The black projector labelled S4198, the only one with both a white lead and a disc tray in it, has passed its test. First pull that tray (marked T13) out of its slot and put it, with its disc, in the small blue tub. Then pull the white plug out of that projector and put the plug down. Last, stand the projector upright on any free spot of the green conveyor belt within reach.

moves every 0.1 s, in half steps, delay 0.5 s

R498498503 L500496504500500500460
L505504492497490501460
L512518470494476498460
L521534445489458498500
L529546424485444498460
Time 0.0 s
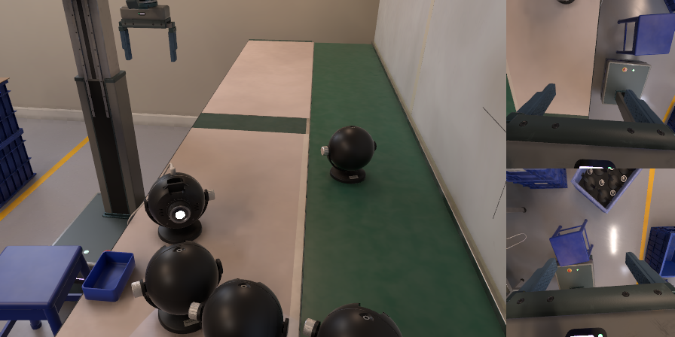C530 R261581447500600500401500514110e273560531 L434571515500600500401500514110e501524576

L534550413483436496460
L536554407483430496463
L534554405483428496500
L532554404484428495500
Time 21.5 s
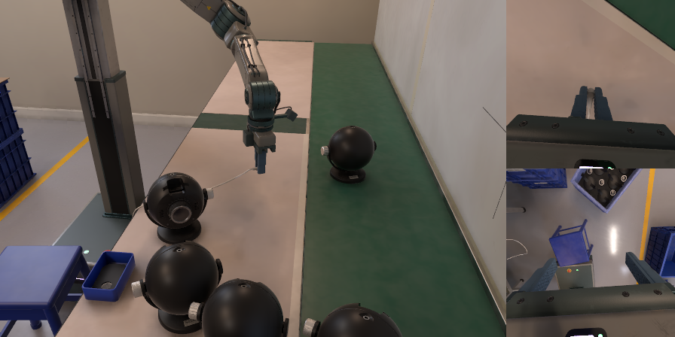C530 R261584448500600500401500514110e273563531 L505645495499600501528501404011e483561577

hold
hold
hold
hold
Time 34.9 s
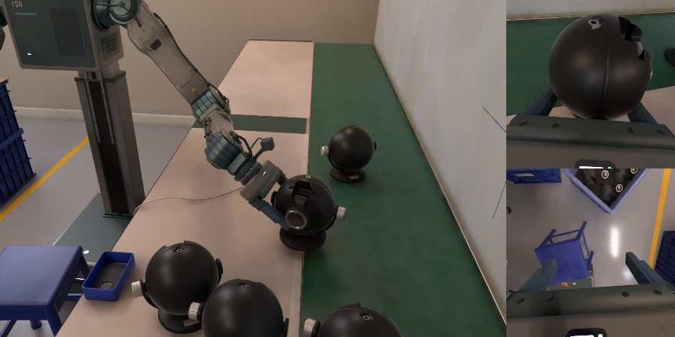C530 R261638448500600500401500514110e273617531 L531638437574558465455502411097e472613546

L564492496497520498500
L539492499
hold
hold
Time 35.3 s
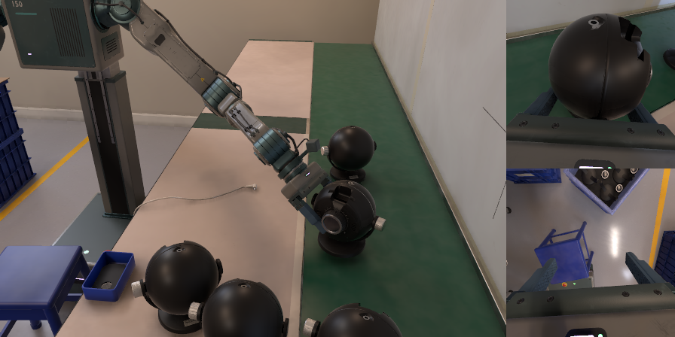C530 R262638448500600500401500514110e273617531 L552639434564558449437501422097e478604543

hold
hold
hold
hold
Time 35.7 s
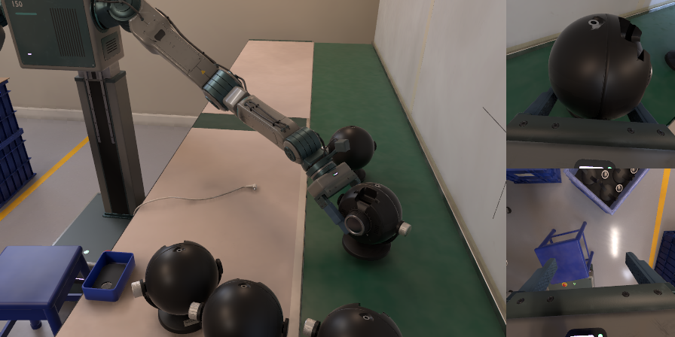C530 R262638447500600500401500514110e273617531 L562639432558557442429501430097e478598538

hold
L493488503
hold
L493488503
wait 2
L494504501500502500500
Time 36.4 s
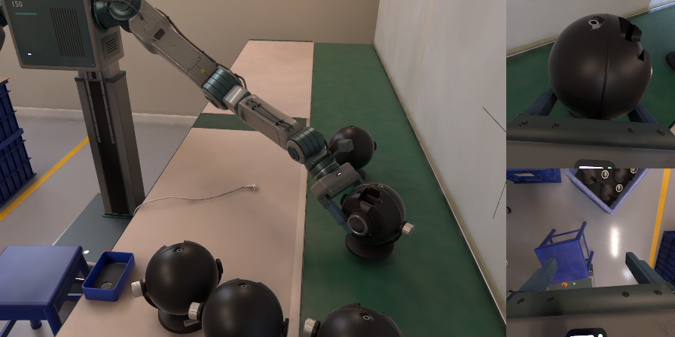C530 R262638447500600500401500514110e273617531 L563639432558557442429501430097e478598538

L491514499
L489524498
L490526496
L498522503
L506516513
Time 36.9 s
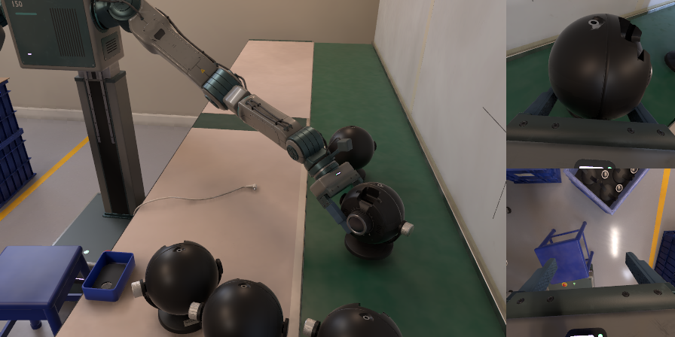C530 R261638448500600500401500514110e273617531 L562639432558557442429501430097e478598538

hold
hold
hold
L497496505
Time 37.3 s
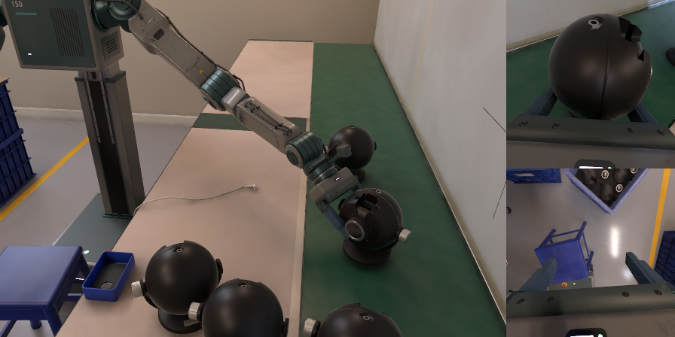C530 R261638447500600500401500514110e273617531 L561643431557558442428501430097e476598536

hold
hold
L496496502503500499513
hold
